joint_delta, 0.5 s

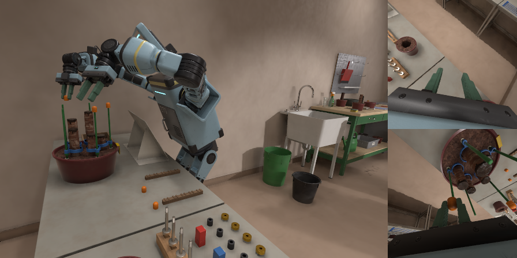R joints 137 26 -103 70 -61 71 -17, 625 -105 1154, 21 37 -90, -86 51 0, 21. L joints 149 53 -106 104 -105 93 -100, 560 363 1206, 53 37 -76, 56 -83 -1, 46. Torso joints 444. Base. Camera 607 1177 1301, -49 -83 -25, -87 50 4

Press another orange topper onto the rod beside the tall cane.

R477435506424499499490479 L500499500500500501501500 B500500500
